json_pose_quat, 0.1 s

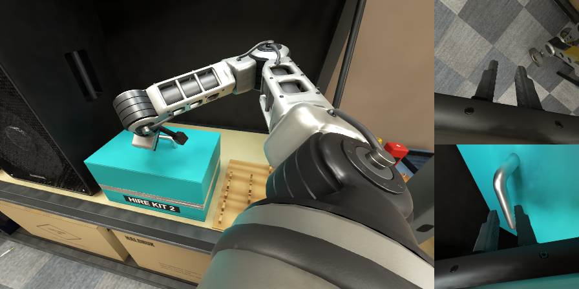R 466 -337 1067, 53 -49 -69, -23 70 -67, 23. L 263 421 1051, 19 -18 -97, -69 -73 0, 26. Base. Head -58 37. Camera 86 -74 1342, 42 -68 -60, -85 -53 0
{"right": {"position": [0.466, -0.337, 1.067], "rotation": [0.220, -0.209, 0.896, -0.326], "gripper": 0.023}, "left": {"position": [0.263, 0.421, 1.051], "rotation": [0.048, 0.921, -0.367, 0.120], "gripper": 0.026}, "base": [0.000, 0.000, 0.000], "head": [-1.017, 0.638]}

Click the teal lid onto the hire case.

{"right": {"position": [0.455, -0.332, 1.099], "rotation": [0.220, -0.201, 0.905, -0.305], "gripper": 0.063}, "left": {"rotation": [0.049, 0.921, -0.368, 0.120]}, "head": [-1.015, 0.637]}
